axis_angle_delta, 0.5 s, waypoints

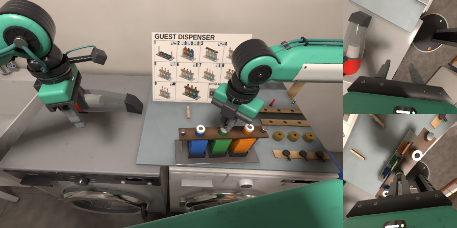R 378 -233 182, -1 0 -100, -81 -59 0, 10. L 443 159 251, 0 0 -100, -100 -3 0, 54. Base. Camera 131 -16 568, 64 -13 -76, -20 -98 0

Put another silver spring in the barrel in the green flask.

right position: 0.0 0.0 -0.2; gripper: 2.6
left position: 0.0 0.0 0.0
base: 0.0 0.0 0.0
